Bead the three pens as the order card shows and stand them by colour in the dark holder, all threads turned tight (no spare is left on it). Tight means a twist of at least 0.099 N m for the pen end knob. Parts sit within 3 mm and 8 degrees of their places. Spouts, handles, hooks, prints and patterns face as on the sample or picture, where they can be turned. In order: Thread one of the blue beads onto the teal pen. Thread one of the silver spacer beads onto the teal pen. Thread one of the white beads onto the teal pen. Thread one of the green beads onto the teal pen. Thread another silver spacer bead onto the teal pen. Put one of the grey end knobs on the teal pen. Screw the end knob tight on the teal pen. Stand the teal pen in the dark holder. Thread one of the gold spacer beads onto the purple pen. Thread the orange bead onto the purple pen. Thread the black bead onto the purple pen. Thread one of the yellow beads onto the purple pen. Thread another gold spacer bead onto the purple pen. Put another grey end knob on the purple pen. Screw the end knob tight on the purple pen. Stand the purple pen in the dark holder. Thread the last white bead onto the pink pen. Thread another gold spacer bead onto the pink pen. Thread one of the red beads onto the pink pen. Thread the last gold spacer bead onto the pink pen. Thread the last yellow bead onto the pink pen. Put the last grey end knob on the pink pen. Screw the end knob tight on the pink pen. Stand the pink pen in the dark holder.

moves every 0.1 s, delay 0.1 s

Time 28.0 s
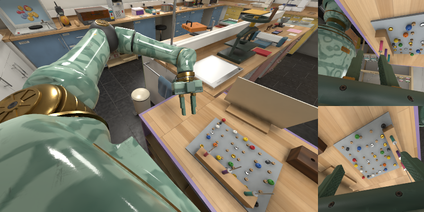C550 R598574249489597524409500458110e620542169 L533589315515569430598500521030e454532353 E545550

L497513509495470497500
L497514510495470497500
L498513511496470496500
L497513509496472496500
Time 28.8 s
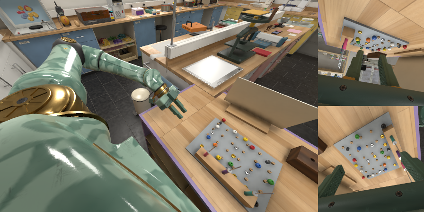C550 R598574249489597524409500458110e620542169 L531600323569558456553500585030e425541345 E545550

L500500501500498500500
hold
hold
Re499500499 L500501500e502498500
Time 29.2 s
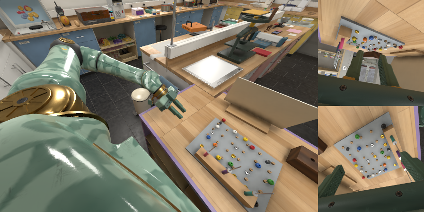C550 R598574249489597524409500458110e620542169 L531601323571557459550501587030e424541345 E545550

R500501500e498498498 Le503495500
Re497495497 Le504492500
R499501499e497494497 Le504491500
R499499499e497493497 Le504491500
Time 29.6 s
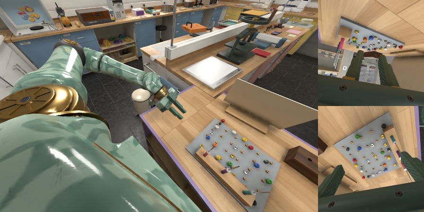C550 R599577250489597524409500458110e620545169 L531604324571557459550501587030e426543346 E545550

Re497493497 L500499499e503493500
R500499500 L500498500e500496499
Le500497500
hold
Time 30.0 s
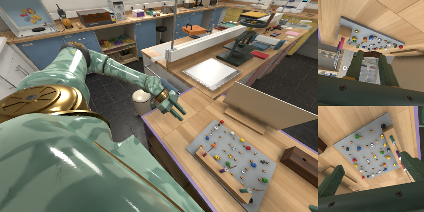C550 R600582251489597524409500458110e620547169 L533609325571557459550500587030e429545347 E545550

hold
hold
hold
E495499
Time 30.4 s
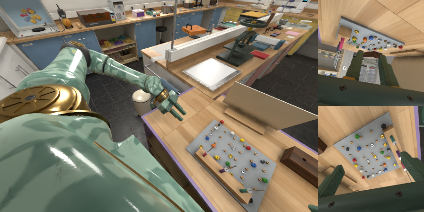C550 R600582251489597524409500458110e620547169 L533609325571558459550501587030e429544347 E545550

E476496
E447492
E413488
E384485
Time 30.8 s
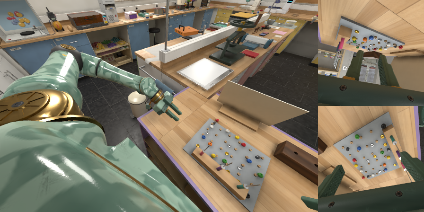C549 R598582259487597523413500451110e625547180 L524609327574558465542501591030e419544340 E540549

E362482
E352480
E353480
E366482
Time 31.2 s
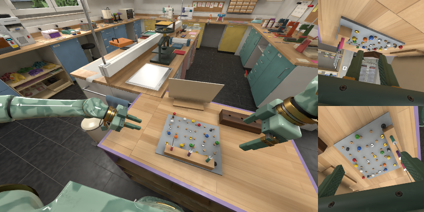C545 R570583304477597513451500413110e635548250 L472610324581558509489501599030e376546280 E509545

E388485
E420489
E454494
hold
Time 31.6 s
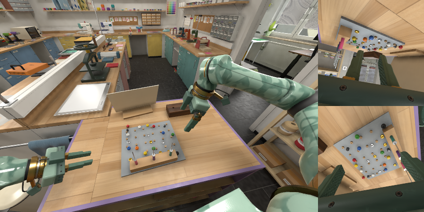C541 R525584327474597500501500400110e608550312 L430611296566558548441501581030e368547210 E479541

hold
hold
hold
hold
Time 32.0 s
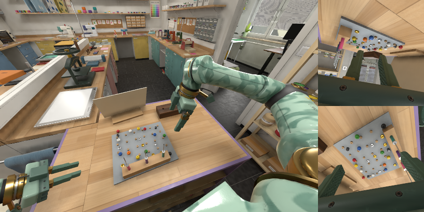C541 R518585329474597498508500400110e602550320 L426612290563558553435501576030e370547200 E475541

hold
R498498501500501500500
R495497503500503498500
R489501508500509496500
R482509512500515494460
R479524513499520491460
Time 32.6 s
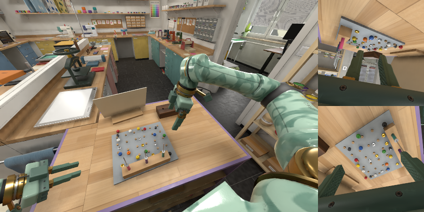C541 R516584330477597499502500400110e598549322 L426612290563558553435501576030e370547200 E475541

R479536513498524489460
R481543513497527488460
R482546511496527488470
R483547510495527489500
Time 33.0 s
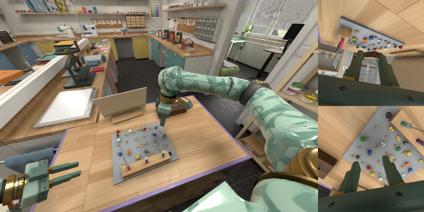C541 R507598336493600501468499405030e583552329 L426612290563558553435501576030e370547200 E475541

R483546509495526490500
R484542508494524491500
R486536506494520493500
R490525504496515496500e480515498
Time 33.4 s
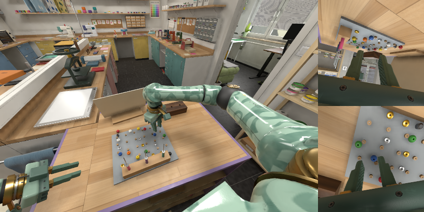C541 R499618340508599492435500424028e566558332 L426612290563558553435501576030e370547200 E475541

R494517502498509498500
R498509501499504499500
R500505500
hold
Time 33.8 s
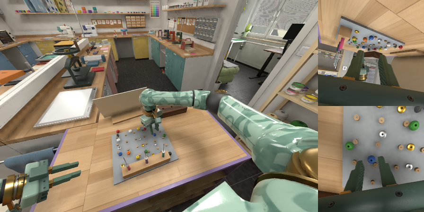C541 R496626342511598487424500435028e560563331 L426612290563558553435501576030e370547200 E475541

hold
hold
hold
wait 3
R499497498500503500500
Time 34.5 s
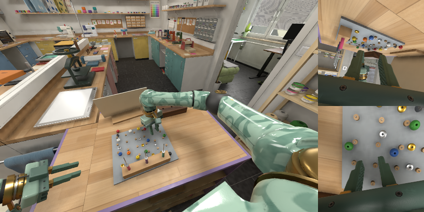C541 R496626342511598487424500435028e560563331 L426612290563558553435501576030e370547200 E475541

R497495497500508500500
R494496494500515500500
R491499490500522500500
R489499488500527500500
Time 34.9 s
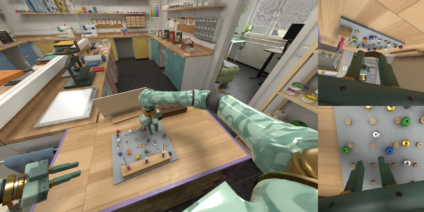C541 R494625340509598485414500449028e560562331 L426612290563558553435501576030e370547200 E475541

R488499488500530500500
R488499488500530500500
R488499489500528501500
R491500492500521501500
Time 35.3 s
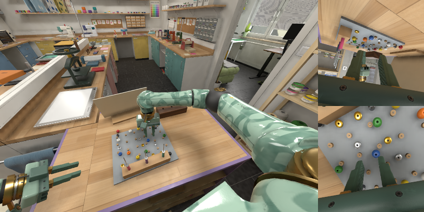C541 R489625335502598483400500490028e559561332 L426612290563558553436501576030e370547200 E475541

R495501494500514500500
R498501497500507500500
R499502499
hold
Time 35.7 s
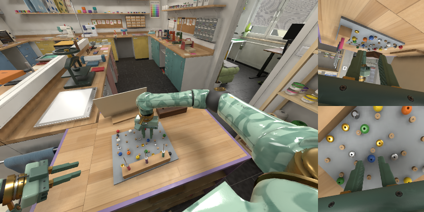C541 R487626333498599483400500508028e559561332 L426612290563558553436501576030e370547200 E475541

R500500500500500500500
hold
hold
R501508499
R502516499
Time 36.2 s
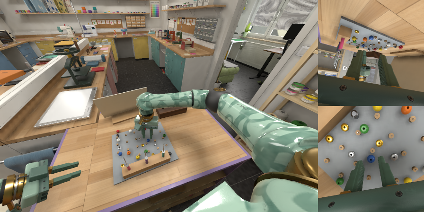C541 R487626333498598483400500509028e559561332 L426612290563558553435501576030e370547200 E475541

R501518499
R500516500
R500511499
R501505500
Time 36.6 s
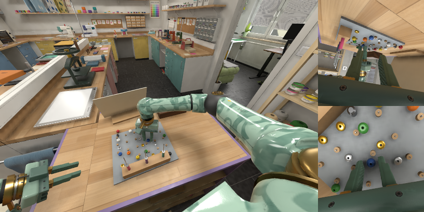C541 R487633333498598483400500508028e558565330 L426612290563558553435501576030e370547200 E475541

hold
hold
R500500499500500500472
hold
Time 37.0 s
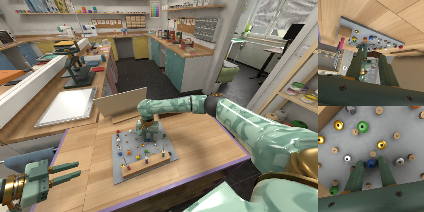C541 R487635333498598483400500508028e558566330 L426612290563558553435501576030e370547200 E475541

hold
hold
R500498500
R501490499
R503480496500499500500
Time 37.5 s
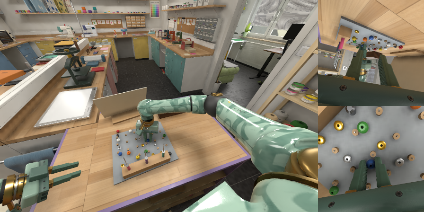C541 R487634333498598483400500508017e558566330 L426612290563558553435501576030e370547200 E475541

R510470489500497500500
R516463481500496500500
R521459477500495500500
R522457475499495500500
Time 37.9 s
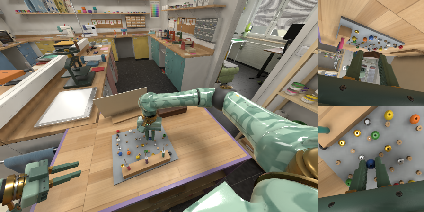C541 R492620327499599484400499504017e564559332 L426612290563557553436501576030e370547200 E475541

R522456474499494499500
R522457475499494499500e518475500
R521459476499495499500e517477498
R519463477499495499500
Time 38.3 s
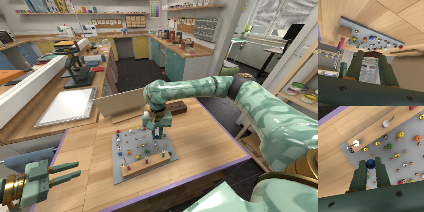C541 R502602316500599483400499496017e573547332 L426612290563557552436501576030e370547200 E475541

R514472483500496500500
R510484489
R505494495499499499500
R502500498 L500500500
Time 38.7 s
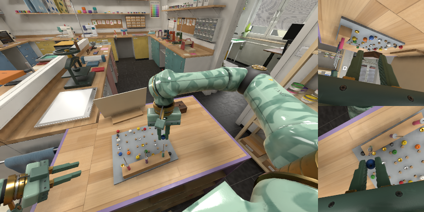C541 R507593310501599483400499492017e578540331 L426612291563557553436501576030e370547201 E475541

R500502500
hold
hold
hold
R501502495
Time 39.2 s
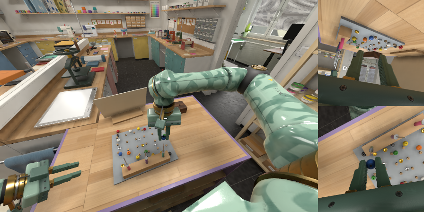C541 R507593310502598483400500491017e578540331 L426612291563558553435501576030e370547201 E475541

R501506492
R501510493
R501511497
R501510500
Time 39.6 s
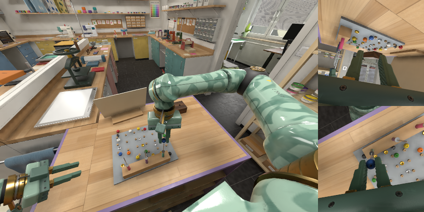C541 R508596308502598483400500491017e578542332 L426612291563558553435501576030e370547201 E475541

R500510500
R500517499
R500525500
R501531500
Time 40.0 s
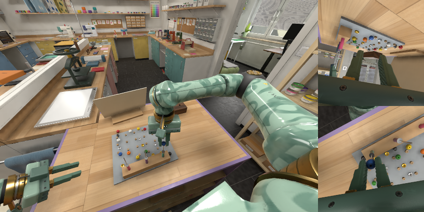C541 R508601308502598482400500491017e578546331 L426612291563558553435501576030e370547201 E475541

R501531500
R501524500
R500514500
R500506499
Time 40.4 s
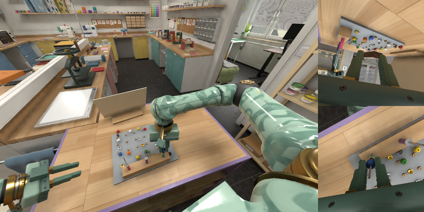C541 R508614308502598482400500491017e578553330 L426612291563558552435501576030e370547201 E475541

hold
hold
hold
R501500500500500500510
R501500500500500500508
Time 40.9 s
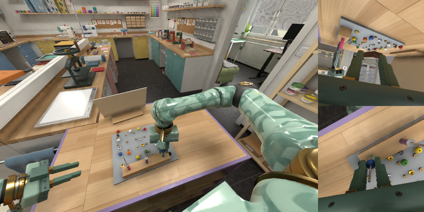C541 R508615308501598483400500491017e578554330 L426612291563558553435501576030e370547201 E475541

hold
hold
R500498504
R499495513e501500500
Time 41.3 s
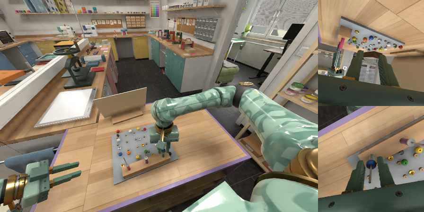C541 R508615308501598483400500491025e578554330 L426612291563558553436501576030e370547201 E475541

R495498521
R489507526
R483515528
R479522529
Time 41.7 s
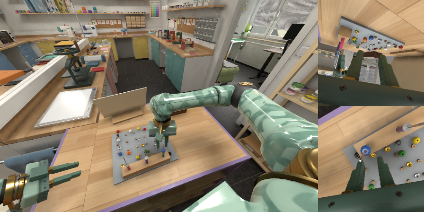C541 R505616316501598482400500491025e577555330 L426612290563558553435501576030e370547201 E475541

R482523524
R489519515
R495513507
R498508502
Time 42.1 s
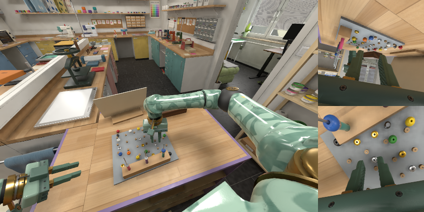C541 R498625326502598482400500491025e569560331 L426612290563558553435501576030e370547200 E475541

R499503500
hold
hold
R500508500
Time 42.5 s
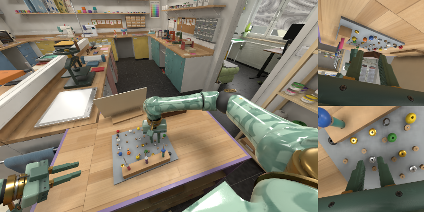C541 R498627327501598483400500491025e568562331 L426612290563558553435501576030e370547200 E475541

R500515500
R500517500
R500515500
R500511499
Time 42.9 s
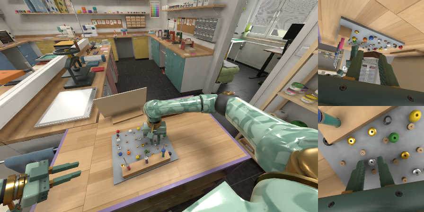C541 R497632327501598483400500491025e568565330 L426612290563558553435501576030e370547200 E475541

R500505499
hold
hold
R500500500500500500475
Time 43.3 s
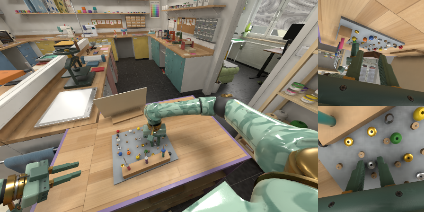C541 R497635327501598483400500491025e567566329 L426612291563558553435501576030e370547201 E475541

hold
hold
hold
R500498499
R501491499
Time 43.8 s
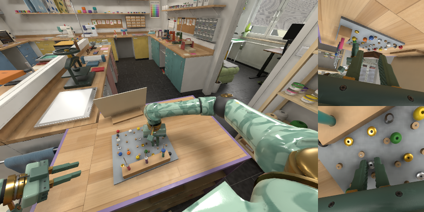C541 R497635327501598483400500491014e567566329 L426612291563558553435501576030e370547201 E475541

R502482498
R505471492
R508462485
R510457481
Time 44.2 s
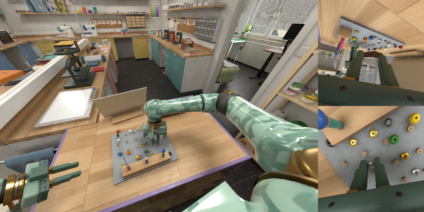C541 R498628325501599483400499491014e569562330 L426612290563557553436501576030e370547200 E475541

R511455480
R512455479e511475502
R512456479
R511458481
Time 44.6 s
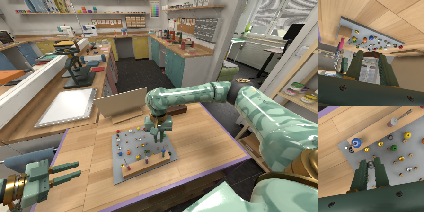C541 R503609317501599483400499491014e575551332 L426612291563557553436501576030e370547201 E475541

R509463483
R507474488
R504487493
R502496497
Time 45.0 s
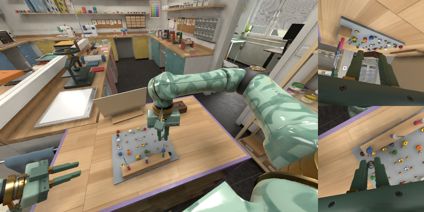C541 R507594310501599483400500491014e578541332 L426612291563557553436501576030e370547201 E475541

R501500499
R500501499
hold
hold
